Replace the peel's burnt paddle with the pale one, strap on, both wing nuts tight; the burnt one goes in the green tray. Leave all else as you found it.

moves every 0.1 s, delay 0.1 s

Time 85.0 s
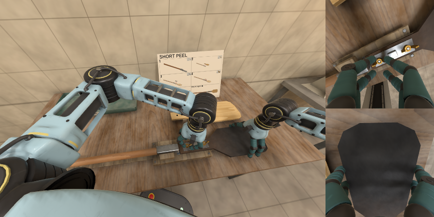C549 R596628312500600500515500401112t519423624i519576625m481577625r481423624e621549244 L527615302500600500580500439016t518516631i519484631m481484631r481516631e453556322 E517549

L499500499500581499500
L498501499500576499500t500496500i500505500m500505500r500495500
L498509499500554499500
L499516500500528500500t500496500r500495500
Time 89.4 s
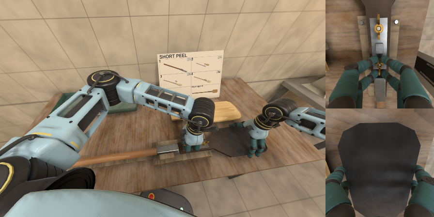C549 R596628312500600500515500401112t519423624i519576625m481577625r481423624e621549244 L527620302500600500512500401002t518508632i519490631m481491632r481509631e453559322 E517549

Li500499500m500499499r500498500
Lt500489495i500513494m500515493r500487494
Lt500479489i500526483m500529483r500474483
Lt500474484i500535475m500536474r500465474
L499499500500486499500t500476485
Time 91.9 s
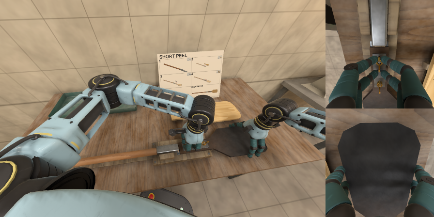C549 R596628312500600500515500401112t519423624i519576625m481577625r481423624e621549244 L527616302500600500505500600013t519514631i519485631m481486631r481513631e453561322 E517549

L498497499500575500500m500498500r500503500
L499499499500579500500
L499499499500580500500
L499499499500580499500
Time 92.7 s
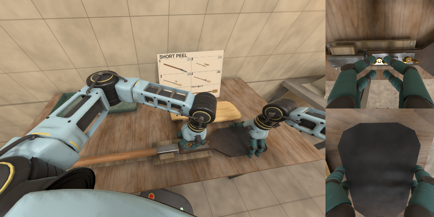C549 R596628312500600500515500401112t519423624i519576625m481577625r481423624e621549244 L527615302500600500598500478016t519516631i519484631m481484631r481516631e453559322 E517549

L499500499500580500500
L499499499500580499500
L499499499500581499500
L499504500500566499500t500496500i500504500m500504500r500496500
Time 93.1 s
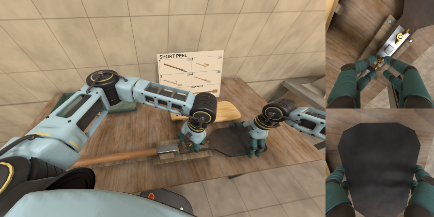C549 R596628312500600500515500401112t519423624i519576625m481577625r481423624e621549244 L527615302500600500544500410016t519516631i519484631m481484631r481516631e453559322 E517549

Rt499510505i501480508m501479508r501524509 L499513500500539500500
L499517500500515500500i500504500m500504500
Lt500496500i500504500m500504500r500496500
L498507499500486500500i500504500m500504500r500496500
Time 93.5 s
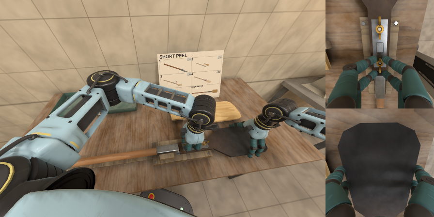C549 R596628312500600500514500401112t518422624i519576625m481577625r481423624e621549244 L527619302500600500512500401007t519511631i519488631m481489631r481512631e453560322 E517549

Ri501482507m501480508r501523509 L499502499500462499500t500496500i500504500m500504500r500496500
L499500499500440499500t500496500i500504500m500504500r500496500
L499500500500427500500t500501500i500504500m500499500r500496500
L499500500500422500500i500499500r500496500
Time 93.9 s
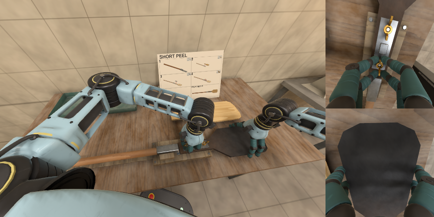C549 R596628312500600500514500401112t518422624i519576625m481577625r481423624e621549244 L527620302500600500552500414002t518509631i519491631m481490632r481508631e453562322 E517549

Rt500509504i501483507m501481507r501522508 L499500500500421500500t500494498i500508497m500510496r500493497
L499500499500420500500t500483492i500521488m500526487r500482489
L499500499500420500500t500475486i500532477m500537475r500471479
Rt500510505i501482507m501480508r501523509 L499499499500419500500t500476485i500534474m500537473r500468476
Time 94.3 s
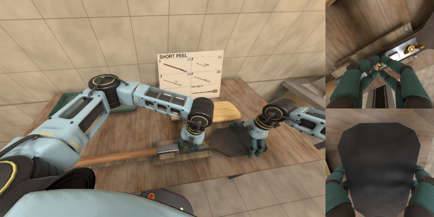C549 R596628312500600500514500401112t518422624i519577625m481577624r481423624e621549244 L526620302500600500599500485000t519508630i519493630m481491631r481506630e452563322 E517549

Rt500511505i501479508m501477509r501526509 L499499499500419500500
Rt500512505i500478508m500476509 L500499499500419500500i500533475e500501500
L500499498500420500500
L500499499500420500500
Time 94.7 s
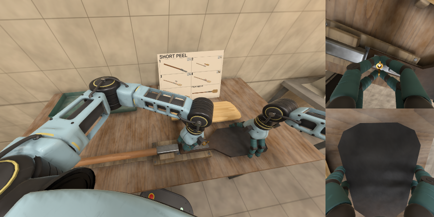C549 R596628312500600500515500401112t518423624i519577625m481577625r481423624e621549243 L526620302500600500573500568000t519507630i519494630m481492631r481505630e452564322 E517549

Ri500477509m500475509r500527510 L501499499500420500500
Rt500513506i500476509m500474509r500529510 L501499499500430500500t500488494i500519489m500520489r500483490
Ri500475509m500473509 L501499499500448500500t499500500i500499500m500499500r500499500
L501494499500473500500t500502500i500498500m500498500r500502500
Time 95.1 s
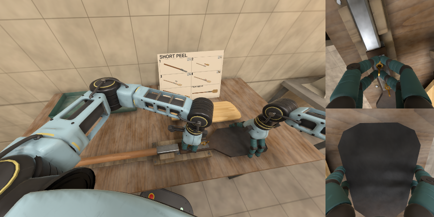C549 R596628312500600500515500401112t518423624i519576625m481577625r481423625e621549244 L526620302500600500499500600000t519508630i519494630m481491631r481506630e452566322 E517549

Ri500476509m500474509 L501485500500496500500t500504500i500496500m500496500r500504500
Rm500475509r500528510 L501482499500522500500t500506500i500493500m500495500r500508500
Rt500512505i500477508r500527509 L499486499500547500500t500507500i500493500m500495499r500508500
L499493499500565500500t500504501m500497500r500506501
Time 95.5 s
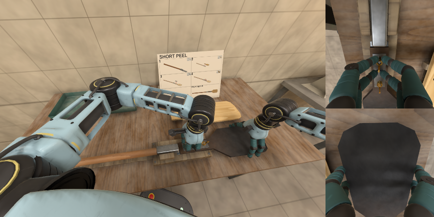C549 R596628312500600500515500401112t518423624i519576625m481577625r481423625e621549244 L527616302500600500497500600009t519513630i519488630m481486631r481511630e453564322 E517549

L499497500500575500500
L499499500500579500500
Rt500513506i500476508m500474509r500528509 L499499499500580500500i500499501r500501500
Rm500473509r500529509 L499499499500580500500
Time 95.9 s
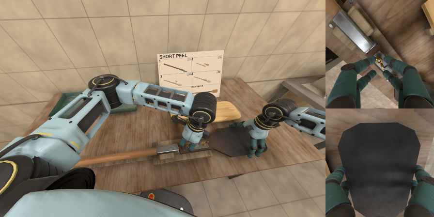C549 R596628312500600500515500401112t518423624i519576625m481576625r481423625e621549244 L527615302500600500571500571016t519516631i519484630m481484631r481515631e453562322 E517549

L499500499500580499500
L499500500500581499500
L499500500500581499500
L499500500501581500500
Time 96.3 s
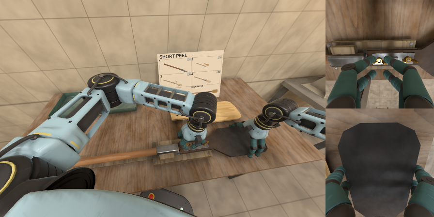C549 R596628312500600500515500401112t518423624i519576625m481576625r481423624e621549244 L527615302500600500599500489017t519516631i519484631m481484631r481516631e453561322 E517549

L499499499501580500500
L499499499500580500500
L499499499500580500500
L499505500500566500500t500494500i500506500m500505500r500495500
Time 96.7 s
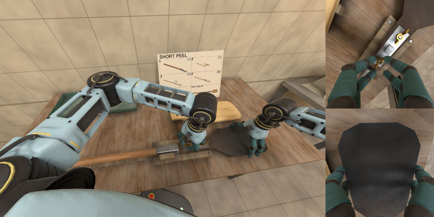C549 R596628312500600500515500401112t518423624i519576625m481576625r481423624e621549244 L527615302500600500554500416017t519516631i519484631m481484631r481516631e453560322 E517549

L499514500500539499500
L498517499499516500500t500494500i500506500m500505500
L498513499t500494500i500506500m500505500r500495500
L499506500500500500500t500499500i500506500m500505500r500495500
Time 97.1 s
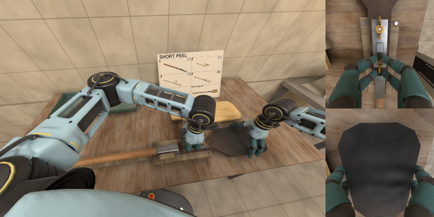C549 R596628312500600500515500401112t518423624i519576625m481576625r481423624e621549244 L526619302500600500512500401005t519510632i519489631m481489631r481511631e453562322 E517549

L499502500i500506499m500505499r500495500
Li500501499m500500499r500495500
Lt500492497i500509496m500508496r500492496
Lt500482491i500522487m500522488r500479487
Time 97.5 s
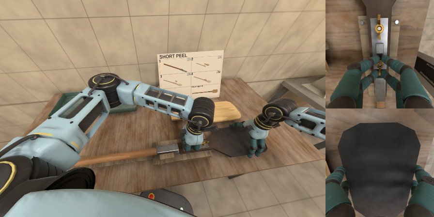C549 R596628312500600500515500401112t518423624i519576625m481576625r481423624e621549244 L527620302500600500513500401001t519509631i519493631m481491631r481508632e453562322 E517549

Lt500475485i500534476m500534477r500468476
L499500500500496500500m500533478r500469478
L499499500500475500500t499481490i500527483m500527484r500475484
L499499500500451499500t499484492i500523486m500523487r500479487
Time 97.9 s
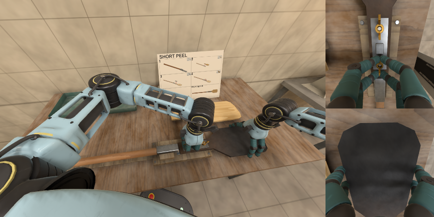C549 R596628312500600500515500401112t518423624i519576625m481576625r481423624e621549244 L527620302500600500519500402000t519507630i519494631m481493630r481506630e453562322 E517549

L498499499500433499500t499486493i500520488m500520489r500481489
L499499499500424500500t499488494i500518490m500518491r500483491
L499499499500421500500t499489495i500517491m500517492r500485492
L499499499500420500500i500516492m500516493r500486493
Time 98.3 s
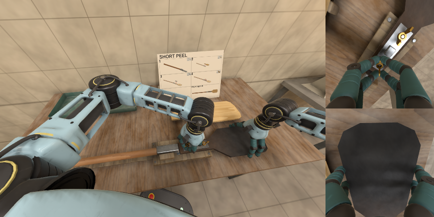C549 R596628312500600500515500401112t518423624i519576625m481576625r481423624e621549243 L526620302500600500583500444000t519508631i519494631m481492631r481507630e453563322 E517549

L499499498500420500500t500490496m500515493r500487494
L499499498500419500500i500515493
L500499498500419500500t500490496m500514493r500488494
L500500498500419500500i500514493
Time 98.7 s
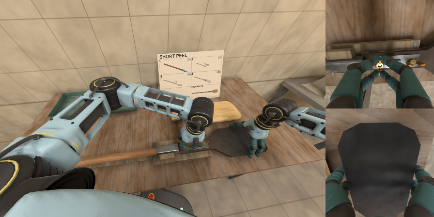C549 R596628312500600500515500401112t518423624i519576625m481576625r481423624e621549243 L526620302500600500592500540000t519508631i519493631m481492631r481507631e452565322 E517549

L500500498500420500500t500491496
L501500499500420500500m500514494
L501499499500420500500r500488494
L501499499500423500500t499493497i500510495m500510495r500491495
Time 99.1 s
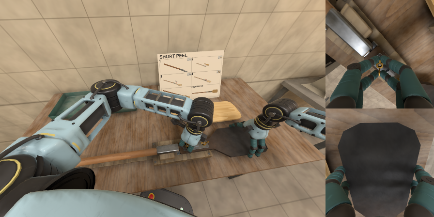C549 R596628312500600500515500401112t519423624i519576625m481576625r481423624e621549243 L526619302500600500537500593000t519508631i519493631m481492631r481507630e452568321 E517549

L501500499500439500500t500498499i500504498m500504498r500497498
L501498499500459500500t500501500i500499500m500499500r500501500
L501490500500485500500t500503500i500497500m500497500r500503500
L501483500500508500500t500505500i500495500m500495500r500505500
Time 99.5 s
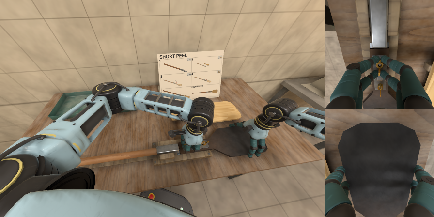C549 R596628312500600500515500401112t519423624i519576625m481576625r481423624e621549244 L527619302500600500484500599003t519511631i519492631m481489631r481509631e453569321 E517549

L500484500500535500500t500507499i500492499m500493499r500507500
L499490499500557500500t499505500i500493500m500495500
L498496499500571500500i500496500
L499498499500578500500
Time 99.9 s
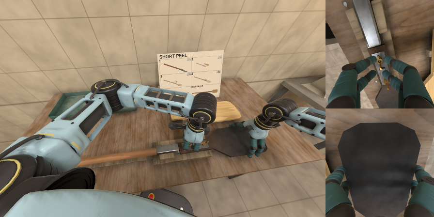C549 R596628312500600500515500401112t518423624i519576625m481576625r481423624e621549244 L527615302500600500534500594016t519516631i519484631m481484631r481515631e453566322 E517549

L499499499500580500500
L499499499500580500500
L499499500500580499500
L499499500500580499500
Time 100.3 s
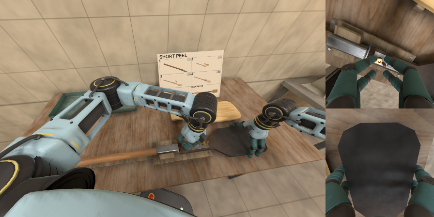C549 R596628312500600500515500401112t518423624i519576625m481576625r481423624e621549244 L527615302500600500594500533016t518517631i519484631m481484631r481515631e453564322 E517549

L499500500500581499500
L498500499500581500500
L498500499500581500500
L499499499500580500500
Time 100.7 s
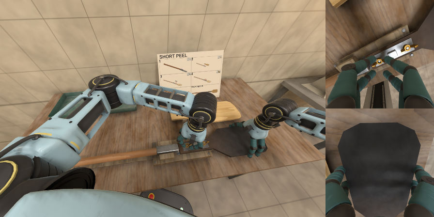C549 R596628312500600500515500401112t518423624i519576625m481576625r481423624e621549244 L526615302500600500578500438016t518517631i519484631m481484631r481515631e453562322 E517549

L499499500500580499500
L499501500500576499500t500495500i500505500m500505500r500496501
L499509500500554500500
L499517499500528500500t500494500i500505500m500505500r500496500
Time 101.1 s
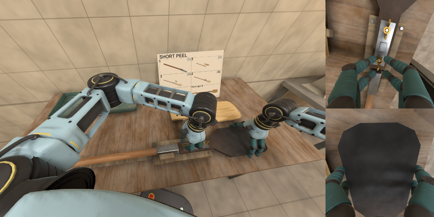C549 R596628312500600500515500401112t519423624i519576625m481576625r481423624e621549244 L526616302500600500515500401008t518512631i519488631m481487631r481513631e453562322 E517549

L499516499t500494500i500505500m500505500r500494500
L499509499500498499500t500495500i500505500m500505500r500494500
L499503500500477500500t500494500i500505500m500505500r500495500
L499501500500455500500t500498499i500501499m500502499r500498499
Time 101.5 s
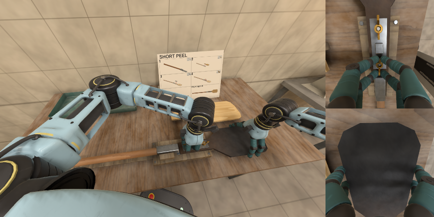C549 R596628312500600500515500401112t518423624i519576625m481576625r481423624e621549244 L527619302500600500517500401001t518508632i519491631m481490632r481508632e453563322 E517549

L499501500500438500500t500495497i500506497m500507497r500494497
L499501500500430500500t500492495i500511494m500512494r500490494
L499500500500427500500t500491496i500513494m500513494r500488494
L499500499500426500500m500513494
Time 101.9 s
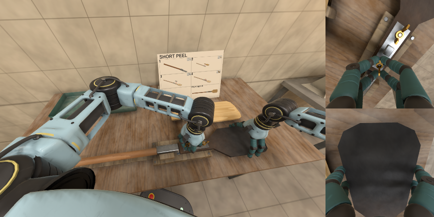C549 R596628312500600500515500401112t518423624i519576625m481576625r481423624e621549244 L527619302500600500584500445000t518507631i519492631m481491631r481507630e453565322 E517549

L499500499500426500500
L499500499500426500500
L499500499500426500500
L499500499500426500500
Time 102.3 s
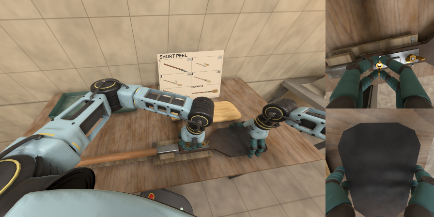C549 R596628312500600500515500401112t519423624i519576625m481576625r481423624e621549243 L526619302500600500599500514000t518507631i519492631m481491631r481507630e452567322 E517549

L499500498500426500500
L500500498500426500500
L500500498500426500500
L500500499500427500500
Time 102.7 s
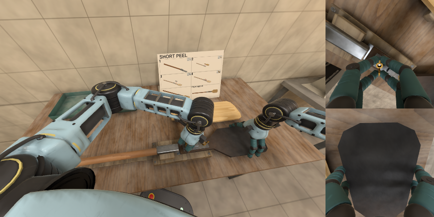C549 R596628312500600500515500401112t519423624i519576625m481576625r481423624e621549243 L526619302500600500557500582000t518507631i519492631m481491631r481507630e452569321 E517549

L500500499500427500500
L501500499499426500500
L501500499500426500500
L501499499500430500500
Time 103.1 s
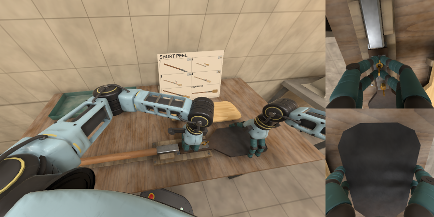C549 R596628312500600500515500401112t519423624i519576625m481576625r481423624e621549244 L526619302500600500479500598000t518507631i519492631m481491631r481507630e453572321 E517549

Ri500475509r500530510 L501495499500449500500
L500490499
L500485500500488499500
L500483500
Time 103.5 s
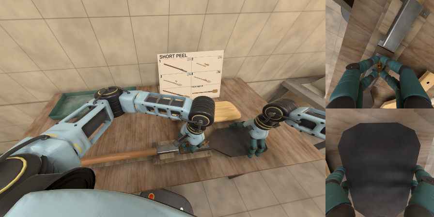C549 R596628312500600500515500401112t518423624i519576625m481576625r481423624e621549244 L527616302500600500439500579000t518507631i519492631m481492631r481507630e453573320 E517549

L500487499
L499492499500500500500
hold
hold
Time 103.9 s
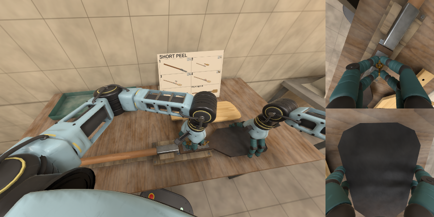C549 R596628312500600500515500401112t518423624i519576625m481576625r481423624e621549244 L526614302500600500438500579000t518507631i519492631m481492631r481507630e453571321 E517549

hold
L483501512500524500500
L466502524500548500500
L453503534500567500500
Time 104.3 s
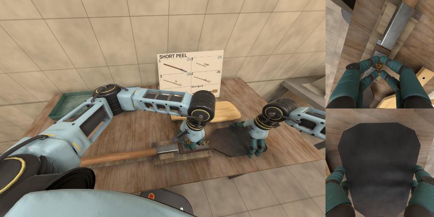C549 R596628312500600500515500401112t518423624i519576625m481576625r481423624e621549244 L522614305500600500456500590000t518507631i519492631m481492631r481507630e448571321 E517549

L448503538500574500500
L447503539500577500500
L449505537500578500500
L455512532501578500500
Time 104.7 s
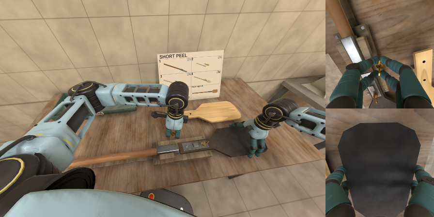C549 R596628312500600500515500401112t518423624i519576625m481576625r481423624e621549244 L506615317501600499537500593000t518507631i519492631m481492631r481507630e430568320 E517549

L465521525501578500500
L477531515501578501500
L488538507501575501500
L495537503501556500500
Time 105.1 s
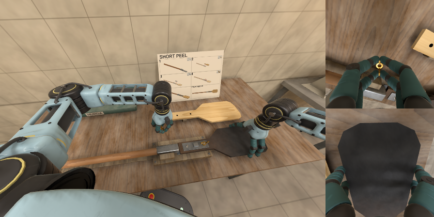C549 R596628312500600500515500401112t518423624i519576625m481576625r481423624e621549244 L497624324500600500594500533000t518507631i519492631m481492631r481507630e421569318 E517549

L498531500501534500500t500494498i500510496m500510496r500492497
L499521499t500498499i500503499m500503499r500497499
L499512499t500501500i500499500m500499500r500501500
L499505499500502500500t500503500i500497500m500497500r500503500
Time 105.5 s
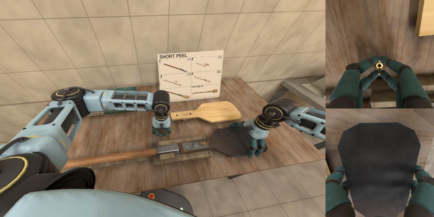C549 R596628312500600500515500401112t518423624i519576625m481576625r481423624e621549244 L497632324500600500600500504001t518508631i519491631m481491631r481508631e421572317 E517549

Lt500505500i500495500m500495500r500505500
Lt500508500i500492500m500493500r500508500
Lt500506500i500495500m500495500r500506500
Lt500503500
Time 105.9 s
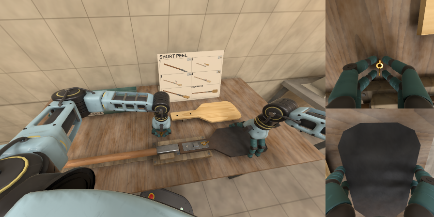C549 R596628312500600500515500401112t518423624i519576625m481576625r481423624e621549244 L497633324500600500600500503015t518515631i519484631m481485631r481515631e421572317 E517549

hold
L501492499500501499500
L504479498500504499500
L510464495500513500500
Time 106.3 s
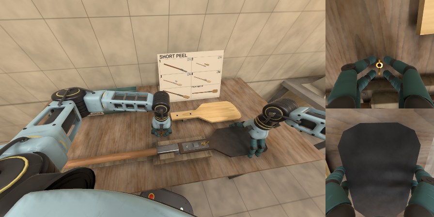C549 R596628312500600500515500401112t518423624i519576625m481576625r481423624e621549244 L497631324500600500600500502016t518516631i519484631m481484631r481516631e421571317 E517549

L518453491500527500500
L527451486500539500500
Ri500476509m500474509 L536456482500547500500
L544466478500550500500
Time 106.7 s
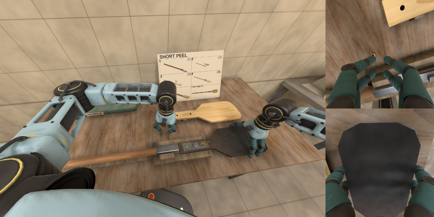C549 R596628312500600500515500401112t518423624i519576625m481576625r481423624e621549244 L505616320500600500594500467016t518516631i519484631m481484631r481516631e429566321 E517549

L551478474500550500500
L556486472500550500500
L558491471500550500500
L558493471500550499500
